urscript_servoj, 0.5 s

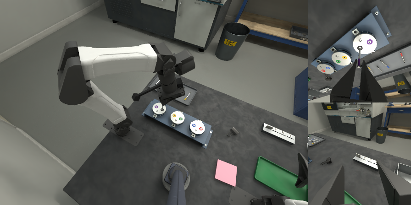R joints -65 3 143 61 18 54, 283 -368 128, 80 53 -27, 58 -81 14, 75. L joints 37 -19 121 64 87 -13, 222 179 114, 16 -18 -97, 77 64 0, 14. Camera -99 36 633, 48 28 -83, 51 -86 0
servoj([-1.1310, 0.0597, 2.4933, 1.0564, 0.3086, 0.9391]) # right
rq_move(0) # right
servoj([0.6436, -0.3354, 2.1173, 1.1186, 1.5186, -0.2226]) # left
rq_move(208) # left

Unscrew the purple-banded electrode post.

servoj([0.6362, -0.2869, 2.0761, 1.2850, 1.3241, -1.2774]) # left
